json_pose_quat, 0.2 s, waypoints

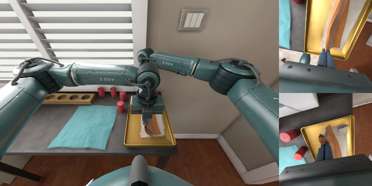R 539 -28 102, 0 0 -100, -1 -100 0, 2. L 349 -26 103, 1 -1 -100, -1 -100 1, 2. Base. Head 0 38. Camera 116 0 435, 79 0 -62, 0 -100 0
{"right": {"position": [0.539, -0.028, 0.102], "rotation": [0.002, 1.000, -0.004, 0.002], "gripper": 0.002}, "left": {"position": [0.349, -0.026, 0.103], "rotation": [0.005, 1.000, -0.003, 0.003], "gripper": 0.002}, "base": [0.000, 0.000, 0.000], "head": [0.000, 0.664]}

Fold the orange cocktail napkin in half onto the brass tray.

{"right": {"position": [0.538, -0.037, 0.136], "rotation": [0.000, 1.000, 0.000, 0.000], "gripper": 0.000}, "left": {"position": [0.349, -0.035, 0.137], "rotation": [0.000, 1.000, 0.000, 0.000], "gripper": 0.000}, "head": [-0.003, 0.665]}
